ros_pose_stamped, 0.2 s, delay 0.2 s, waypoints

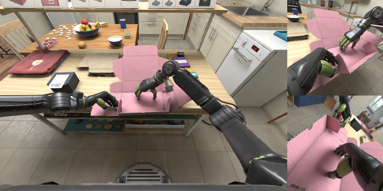R 489 -15 817, 2 1 -100, 0 100 1, 74, tips 15 2 124, 21 91 126, 4 90 126, -12 91 122, -27 89 109. L 404 141 851, -15 -70 -70, -98 22 -1, 10, tips 15 -34 124, 21 -58 125, 4 -60 125, -12 -60 122, -28 -62 109. Base. Head 0 50. Camera 97 1 1304, 64 0 -77, 0 -100 0
right_pose: {position: {x: 0.4891, y: -0.0152, z: 0.8171}, orientation: {x: -0.002, y: 1.000, z: 0.006, w: 0.008}}
right_gripper: {position: 0.0737}
right_thumb: {thumb_x: 0.0151, thumb_y: 0.0018, thumb_z: 0.1245}
right_index: {index_x: 0.0211, index_y: 0.0910, index_z: 0.1261}
right_middle: {middle_x: 0.0044, middle_y: 0.0899, middle_z: 0.1255}
right_ring: {ring_x: -0.0123, ring_y: 0.0915, ring_z: 0.1217}
right_little: {little_x: -0.0271, little_y: 0.0891, little_z: 0.1092}
left_pose: {position: {x: 0.4040, y: 0.1413, z: 0.8506}, orientation: {x: 0.574, y: -0.721, z: 0.246, w: 0.300}}
left_gripper: {position: 0.0101}
left_thumb: {thumb_x: 0.0148, thumb_y: -0.0339, thumb_z: 0.1243}
left_index: {index_x: 0.0214, index_y: -0.0584, index_z: 0.1255}
left_middle: {middle_x: 0.0038, middle_y: -0.0596, middle_z: 0.1252}
left_ring: {ring_x: -0.0124, ring_y: -0.0599, ring_z: 0.1218}
left_little: {little_x: -0.0279, little_y: -0.0622, little_z: 0.1093}
base: {forward: 0.0000, left: 0.0000, turn_left: 0.000}
head: {pan: 0.000, tilt: 0.873}

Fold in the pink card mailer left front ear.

right_pose: {position: {x: 0.4870, y: -0.0160, z: 0.8076}, orientation: {x: -0.002, y: 1.000, z: 0.004, w: 0.002}}
right_gripper: {position: 0.0586}
right_thumb: {thumb_x: 0.0151, thumb_y: 0.0147, thumb_z: 0.1244}
right_index: {index_x: 0.0211, index_y: 0.0865, index_z: 0.1260}
right_middle: {middle_x: 0.0044, middle_y: 0.0873, middle_z: 0.1251}
right_ring: {ring_x: -0.0123, ring_y: 0.0912, ring_z: 0.1217}
right_little: {little_x: -0.0277, little_y: 0.0920, little_z: 0.1085}
left_pose: {position: {x: 0.4060, y: 0.0997, z: 0.8463}, orientation: {x: 0.537, y: -0.748, z: 0.230, w: 0.315}}
left_gripper: {position: 0.0117}
left_thumb: {thumb_x: 0.0146, thumb_y: -0.0341, thumb_z: 0.1243}
left_index: {index_x: 0.0214, index_y: -0.0610, index_z: 0.1254}
left_middle: {middle_x: 0.0038, middle_y: -0.0601, middle_z: 0.1257}
base: {forward: -0.0001, left: 0.0002, turn_left: 0.001}
